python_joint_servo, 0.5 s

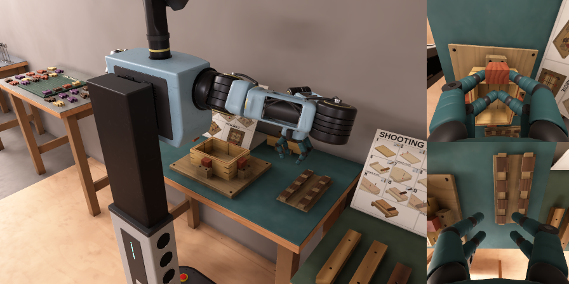R joints 59 85 -75 131 -102 80 -43, 344 -305 150, 0 0 -100, 1 -100 0, 44, tips 19 -30 131, 19 30 131, -19 30 131, -19 -30 131. L joints 59 51 -82 140 60 -90 -90, 302 117 142, 8 -6 -100, 99 7 8, 30, tips 19 22 131, 19 -24 131, -19 -6 126, -19 6 126. Torso joints 821. Base. Camera -585 -770 781, 65 58 -49, 65 -76 -4
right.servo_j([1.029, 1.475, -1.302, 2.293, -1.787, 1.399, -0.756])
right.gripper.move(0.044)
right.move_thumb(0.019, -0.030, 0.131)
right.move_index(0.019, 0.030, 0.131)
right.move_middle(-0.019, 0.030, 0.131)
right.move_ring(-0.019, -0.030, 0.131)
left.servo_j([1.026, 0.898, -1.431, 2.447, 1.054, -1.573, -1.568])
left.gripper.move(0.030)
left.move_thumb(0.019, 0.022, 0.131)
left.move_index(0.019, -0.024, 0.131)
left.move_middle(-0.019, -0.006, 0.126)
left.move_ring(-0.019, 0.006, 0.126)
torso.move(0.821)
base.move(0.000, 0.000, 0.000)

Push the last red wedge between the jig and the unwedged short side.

right.servo_j([1.029, 1.476, -1.302, 2.293, -1.785, 1.397, -0.757])
right.move_middle(-0.019, 0.030, 0.132)
left.servo_j([0.981, 0.797, -1.526, 2.408, 0.871, -1.554, -1.546])
left.gripper.move(0.015)
left.move_thumb(0.019, 0.005, 0.125)
left.move_index(0.019, 0.004, 0.120)
left.move_middle(-0.019, 0.001, 0.122)
left.move_ring(-0.019, -0.001, 0.122)
